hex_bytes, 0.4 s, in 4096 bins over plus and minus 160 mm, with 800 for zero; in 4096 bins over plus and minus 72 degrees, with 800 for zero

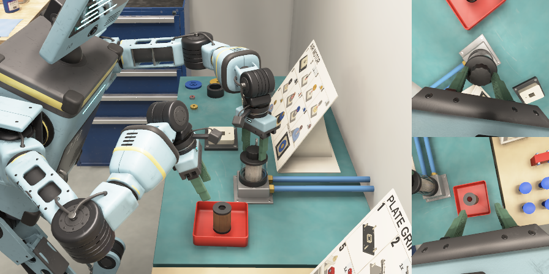R -12 750 970, 38 93 0, -1 1 -100, 63. L 123 787 1173, 0 100 -1, -64 1 77, 53. Base. Camera 925, -1 53 85, 100 1 0

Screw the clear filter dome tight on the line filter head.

8008008008008008006C68017FD8047FE8018C5BA7800800800
